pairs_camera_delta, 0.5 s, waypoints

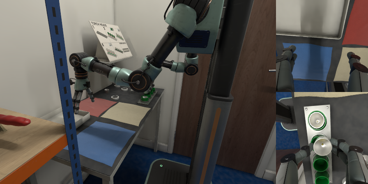R 66 -18 1192, -8 98 20, -93 -15 32, 38, tips 0 -28 145, 12 28 147, -12 28 147. L -283 68 786, -3 94 34, 32 -31 90, 126, tips 0 75 145, 12 -74 147, -12 -74 147. Base. Camera 1216, 3 -94 -34

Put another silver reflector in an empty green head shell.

R: position x=+12 y=+3 z=+3 rotation rx=+0.4 ry=+0.0 rz=+0.0 grip=-15 thumb thumb_x=+0 thumb_y=+7 thumb_z=-2 index index_x=+0 index_y=-6 index_z=-1 middle middle_x=+0 middle_y=-6 middle_z=-1 | L: position x=+0 y=+0 z=+0 rotation rx=+0.0 ry=+0.0 rz=+0.1
